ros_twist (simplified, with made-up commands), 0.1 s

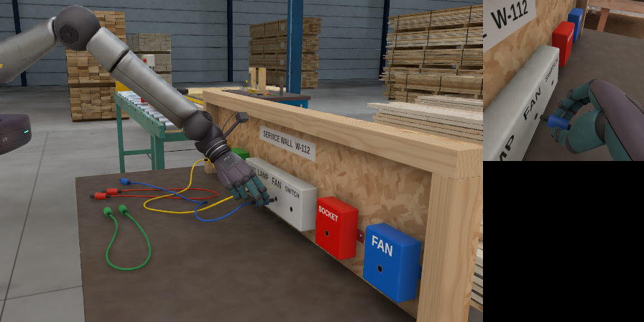R 791 -129 81, 49 15 -86, 30 -95 0, 13, tips 16 33 124, 24 61 125, 6 62 125, -10 43 56, -22 41 51. Base. Camera 701 -1123 412, 4 97 -23, 100 -5 0

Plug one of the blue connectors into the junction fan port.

twist: {linear: {x: 0.007, y: 0.005, z: -0.001}, angular: {x: 0.00, y: 0.00, z: 0.00}}
gripper: {position: 0.000}
thumb: {thumb_x: 0.000, thumb_y: 0.011, thumb_z: -0.006}
index: {index_x: -0.004, index_y: -0.011, index_z: -0.001}
middle: {middle_x: 0.000, middle_y: 0.000, middle_z: 0.000}
ring: {ring_x: 0.000, ring_y: 0.000, ring_z: 0.000}
little: {little_x: 0.000, little_y: 0.000, little_z: 0.000}
cmd_vel: {linear: {x: 0.000, y: 0.000}, angular: {z: 0.00}}
